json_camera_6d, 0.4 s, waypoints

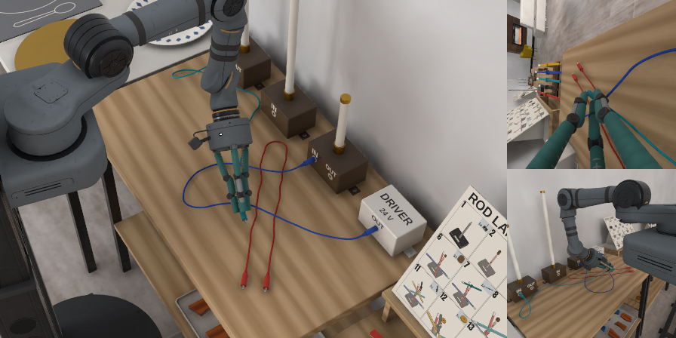R -27 86 1835, 17 99 -1, -92 16 37, 15. Base. Camera 1523, 1 -65 -76
{"arm": {"position": [-0.027, 0.086, 1.835], "rotation": [-0.365, 0.049, -0.930, -0.915, 0.164, 0.368], "gripper": 0.015}, "base": [0.000, 0.000, 0.000]}

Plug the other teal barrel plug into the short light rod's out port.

{"arm": {"position": [0.002, 0.058, 1.828], "rotation": [-0.058, 0.117, -0.991, -0.872, 0.478, 0.108], "gripper": 0.000}, "base": [0.000, 0.000, 0.000]}
